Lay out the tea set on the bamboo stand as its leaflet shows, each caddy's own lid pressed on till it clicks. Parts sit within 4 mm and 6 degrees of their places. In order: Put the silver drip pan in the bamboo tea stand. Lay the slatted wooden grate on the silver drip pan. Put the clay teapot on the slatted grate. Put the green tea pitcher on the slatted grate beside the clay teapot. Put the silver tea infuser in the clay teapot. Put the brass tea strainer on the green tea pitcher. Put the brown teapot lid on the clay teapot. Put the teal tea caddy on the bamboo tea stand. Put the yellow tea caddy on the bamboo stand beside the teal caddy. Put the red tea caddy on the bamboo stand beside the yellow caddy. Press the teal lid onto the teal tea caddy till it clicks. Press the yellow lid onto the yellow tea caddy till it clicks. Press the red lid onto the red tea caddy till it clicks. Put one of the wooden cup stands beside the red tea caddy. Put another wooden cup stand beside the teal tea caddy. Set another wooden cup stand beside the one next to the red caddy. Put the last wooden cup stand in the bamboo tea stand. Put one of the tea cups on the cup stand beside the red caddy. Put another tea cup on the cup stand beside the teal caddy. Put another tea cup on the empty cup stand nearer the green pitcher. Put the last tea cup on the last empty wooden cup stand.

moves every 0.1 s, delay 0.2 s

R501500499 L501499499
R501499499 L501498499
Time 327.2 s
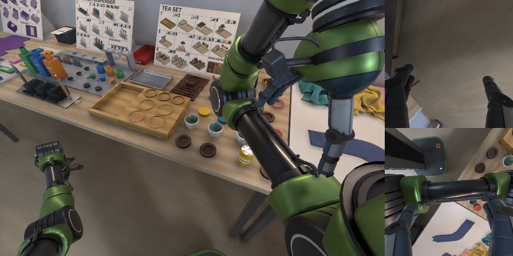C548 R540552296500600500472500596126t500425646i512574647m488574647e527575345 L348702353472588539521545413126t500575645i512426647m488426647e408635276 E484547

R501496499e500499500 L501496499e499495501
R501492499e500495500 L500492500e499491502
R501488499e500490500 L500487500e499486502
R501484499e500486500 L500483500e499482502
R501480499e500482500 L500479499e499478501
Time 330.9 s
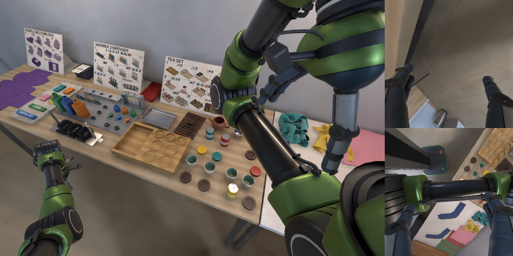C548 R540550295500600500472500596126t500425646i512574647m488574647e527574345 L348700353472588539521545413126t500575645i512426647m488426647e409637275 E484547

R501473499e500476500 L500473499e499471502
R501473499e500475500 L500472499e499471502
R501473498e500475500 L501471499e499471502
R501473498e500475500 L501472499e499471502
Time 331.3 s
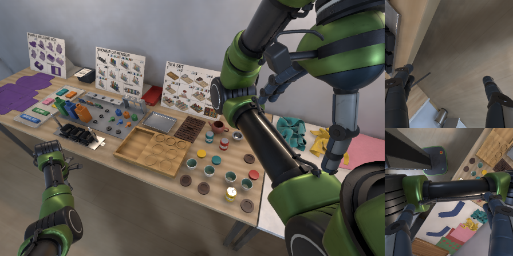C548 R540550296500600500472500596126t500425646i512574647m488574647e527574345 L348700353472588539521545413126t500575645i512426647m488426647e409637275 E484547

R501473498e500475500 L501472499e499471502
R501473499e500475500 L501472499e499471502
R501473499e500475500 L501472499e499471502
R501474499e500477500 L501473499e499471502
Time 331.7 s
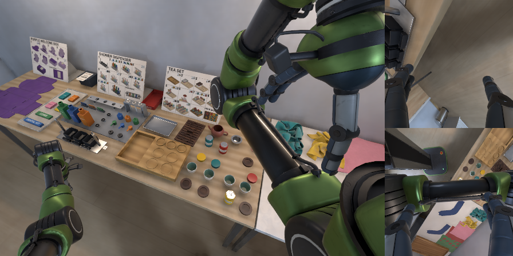C548 R540550295500600500472500596126t500425646i512574647m488574647e527574345 L348700353472588539521545413126t500575645i512426647m488426647e409637275 E484547

R501477499e500480499 L501476499e499471502
R501481499e500484499 L501480499e499472503
R501485499e500488499 L501484499e499477502
R501489498 L501489499e499484502
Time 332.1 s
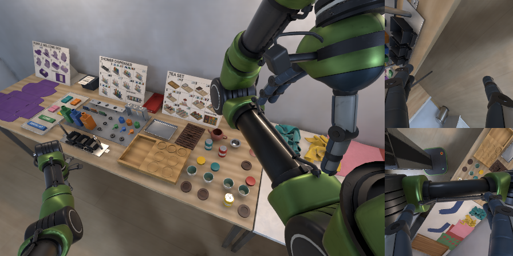C548 R540551295500600500472500596126t500425646i512574647m488574647e527575344 L348701353472588539521545413126t500575645i512426647m488426647e409637275 E484547

hold
hold
hold
R501499499
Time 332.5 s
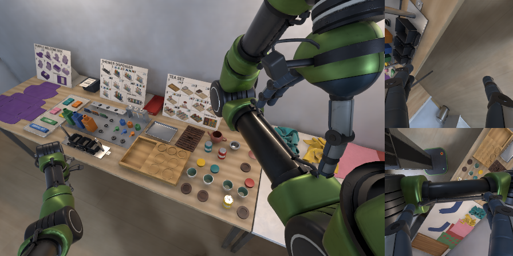C547 R540552295500600500472500596126t500425646i512574647m488574647e527575344 L348702353472588539521545413126t500575645i512426647m488426647e409636275 E484547

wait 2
R497502498497503503500 L506494504501505501500
R492505498492507506500 L512490509501511502500
R483510498485513511500 L524483516501521504500
R477514500479517515500 L534478521500529505500
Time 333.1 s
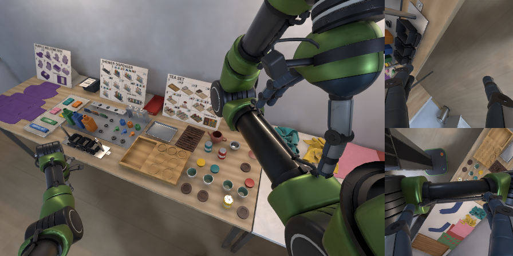C548 R539552295500600500472500596126t500425646i512574647m488574647e527575344 L349702353472588539520545413126t500575645i512426647m488426647e409636275 E484547

R471516504476521519500 L544475523500536507500
R469516508474522522500 L548474521499538507500
R468515514474523524500 L552476516497540508500
R468515518475524525500 L552477510495539508500
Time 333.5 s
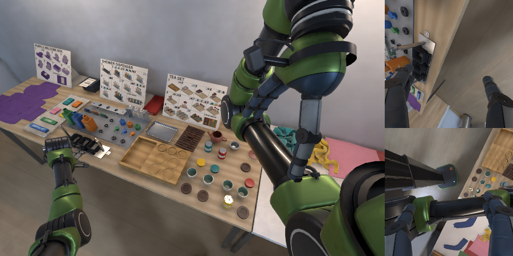C548 R532556295485597481487517598126t500425646i512574647m488574647e536588344 L358696360480586546494546411126t500575645i512426647m488426647e414638274 E484547

R468515523476524525500 L553480504494539508500
R469516526476524525500 L552482499492539508500
R471517530476524526500 L551485494491539509500
R473518532476524526500 L550488489489538509500
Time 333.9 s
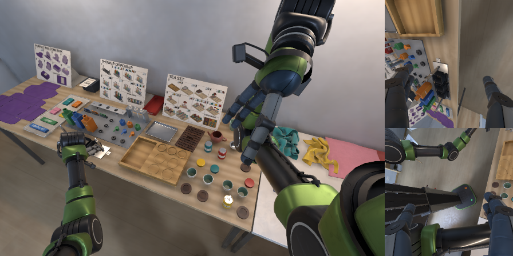C548 R519561301451578462505546589126t500425646i512574647m488574647e547609337 L376688364495588548448538424126t500575645i512426647m488426647e421643272 E484547

R475520534477524526500 L548491484487537509500
R477522534477524526500 L546493479486537509500
R478524534477524526500 L543496475484536509500
R479526534477524526500 L540499472483535509500
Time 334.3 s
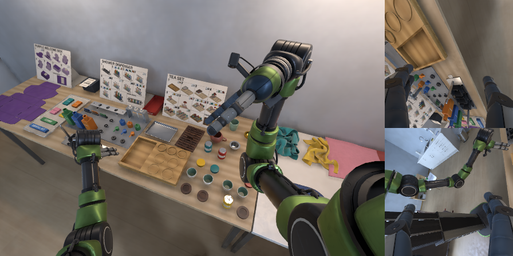C548 R510567311422549461509570571126t500425646i512574647m488574647e553631321 L393684361504593537417524449126t500575645i512426647m488426647e429646269 E484547

R480528533477525525500 L536502468481534509500
R482530531476525524500 L532504467480532509500
R483533530475526522500 L525504471482526508500
R484535528475526521500 L518503478486519506500
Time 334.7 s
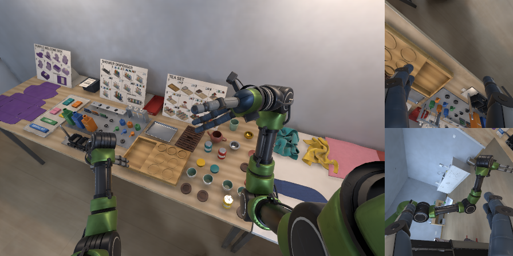C548 R503573321406520473503586551126t500425646i512574647m488574647e553649298 L404684353505598519403509477126t500575645i512426647m488426647e435650264 E484547

R484539527474527518500 L510501487491511503500
R485542527473527516500 L504500494496506501500
R486547526472528513500 L501500497
R488551526472529509500
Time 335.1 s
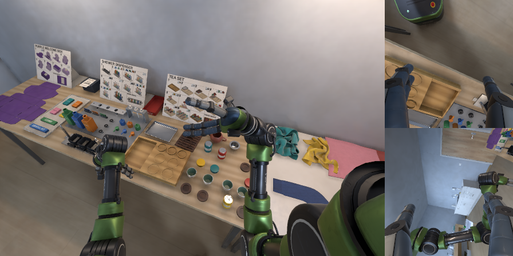C547 R497585333401490503490597522126t500425646i512574647m488574647e550659270 L411686345500600501400500502126t500575645i512426647m488426647e439652261 E484547

R490555525472530505500
R492556524472530500500
R495557523473529496500
R497555523475528493500
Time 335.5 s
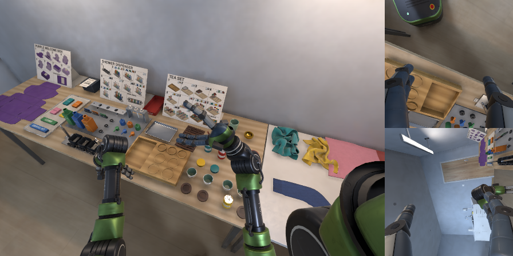C547 R493601343408486538483598496126t500425646i512574647m488574647e551660244 L411686345500600500400500504126t500575645i512426647m488426647e439652261 E484547

R500553522477526491500
R502551522478525489500
R505549521479525488500
R507546520479524487500
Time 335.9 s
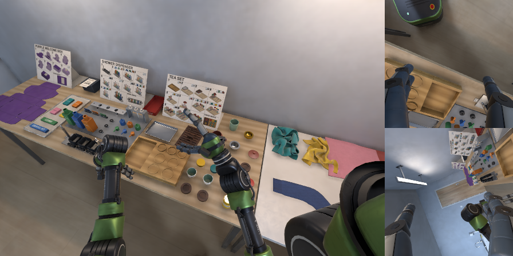C547 R492619352424506565485595474126t500425646i512574647m488574647e556657232 L411686345500600500400500503126t500575645i512426647m488426647e439652261 E484547

R509546519479523486500
R510546519478522485500
R511548518476521485500
R512549517474520485500
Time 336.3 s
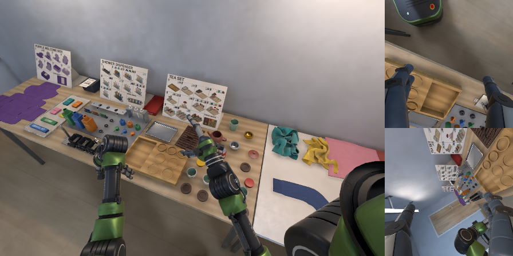C547 R495635359446532578488589456126t500425646i512574647m488574647e559657233 L411686345500600500400500503126t500575645i512426647m488426647e439652261 E484547

R513549516473519485500
R514549516471518485500
R515550516468517485500
R516550515465515486500
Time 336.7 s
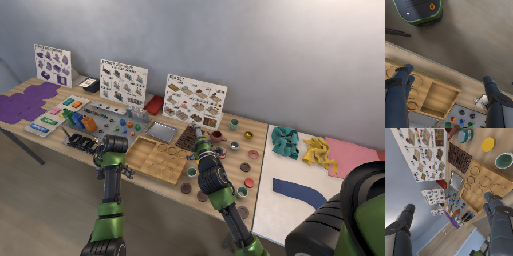C547 R500651365470560574490575435126t500425646i512574647m488574647e557659241 L411686345500600500400500503126t500575645i512426647m488426647e439652261 E484547

R518548515462513487500
R520545515461510489500
R524538516460507491500
R528531516461504494500
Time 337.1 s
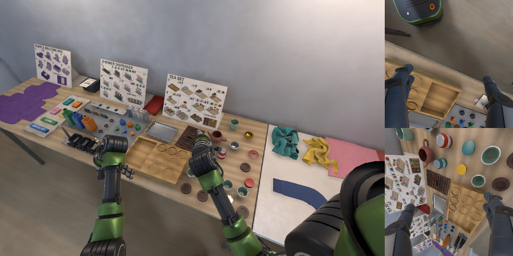C547 R505668370492587549487548413126t500425646i512574647m488574647e549660255 L411686345500600500400500503126t500575645i512426647m488426647e439652261 E484547

R528521514466502497500
R524513511474501499500
R516506506484500500500
hold
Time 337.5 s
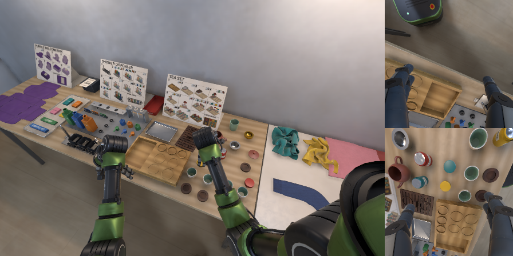C548 R514679374500600510485510402126t500425646i512574647m488574647e541657274 L411686345500600500400500503126t500575645i512426647m488426647e439652261 E484547

hold
hold
hold
hold
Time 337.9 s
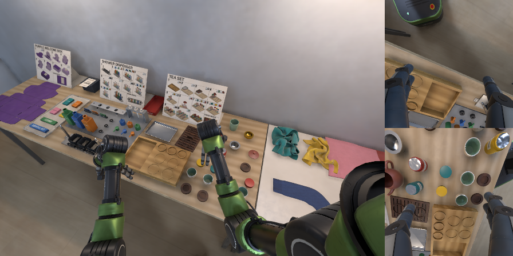C547 R517680375499600500485500401126t500425646i512574647m488574647e540655281 L411686345500600500400500503126t500575645i512426647m488426647e439652261 E484547

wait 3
R500499498
L500499498
hold
hold
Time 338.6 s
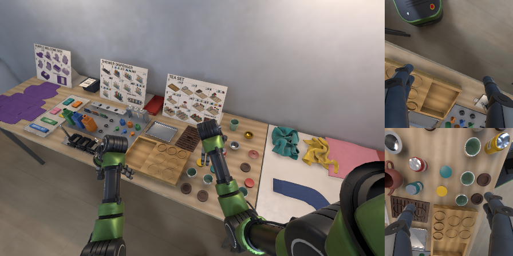C547 R517680375500600500485500401126t500425646i512574647m488574647e540655281 L411686345500600500400500503126t500575645i512426647m488426647e439652261 E484547

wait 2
B503504496
B508510489
B514518481
B519525474
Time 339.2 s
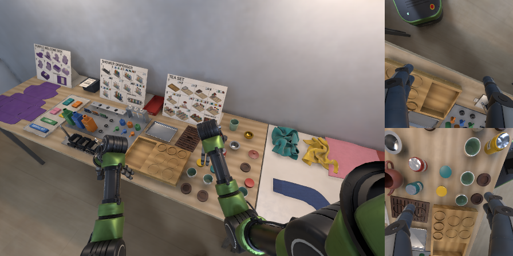C547 R517680375499600500485500401126t500425646i512574647m488574647e540655281 L411685345500600500400500503126t500575645i512426647m488426647e439652261 E484547

B525532467
B530538460
B534543454
B538548449
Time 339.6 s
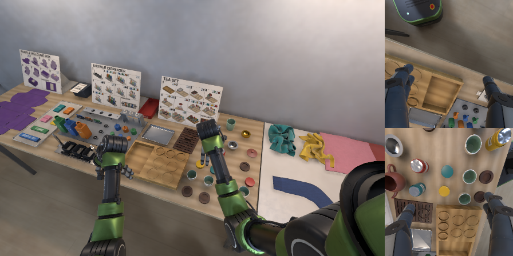C547 R516680376499600500485500401126t500425646i512574647m488574647e539655282 L410686345500600500400500503126t500575645i512426647m488426647e438652261 E484547

B541551445
B544553442
B545555440
B546556439
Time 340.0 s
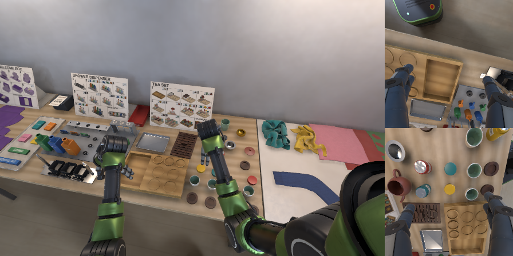C547 R516680376499600500485500401126t500425646i512574647m488574647e540655282 L411685345500600500400500503126t500575645i512426647m488426647e439652261 E484547

B546556440
B545554441
B542552443
B539549447
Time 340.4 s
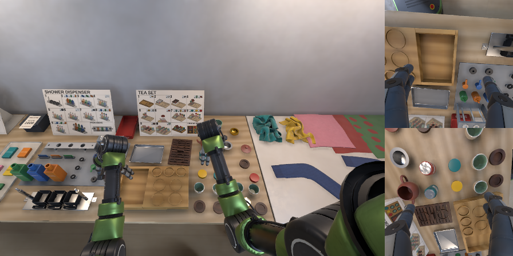C547 R517680376500600500485500401126t500425646i512574647m488574647e541655282 L411686345500600500400500503126t500575645i512426647m488426647e439652261 E484547

B536546452
B533541457
B528535462
B522528469
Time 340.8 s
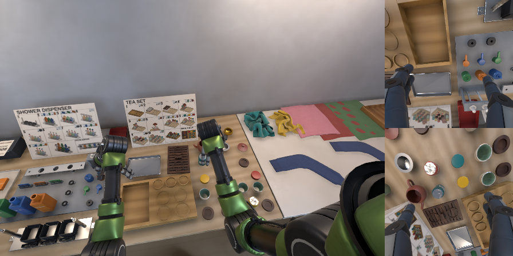C548 R517680375500600500485500401126t500425646i512574647m488574647e541655281 L412686345500600500400500503126t500575645i512426647m488426647e440652261 E484547

L503498499 B516521477
B511514485
B505507493
hold
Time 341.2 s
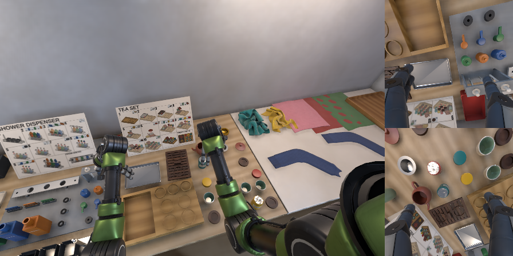C548 R518680375500600500485500401126t500425646i512574647m488574647e542655280 L412686344500600500400500503126t500575645i512426647m488426647e441652260 E484547

hold
hold
hold
hold
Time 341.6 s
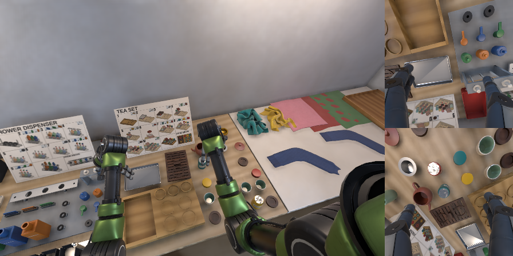C547 R517680375500600500485500401126t500425646i512574647m488574647e540655281 L411685344500600500400500503126t500575645i512426647m488426647e439652260 E484547

hold
hold
hold
hold
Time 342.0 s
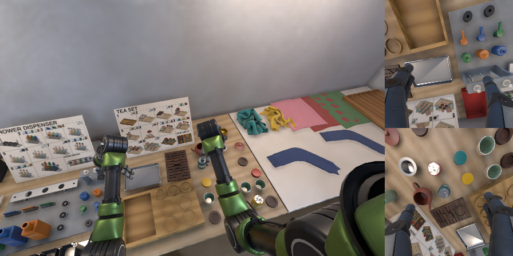C548 R517680375500600500485500401126t500425646i512574647m488574647e540655281 L411686345500600500400500503126t500575645i512426647m488426647e439652261 E484547

E513512
E536533
E558553
E564559
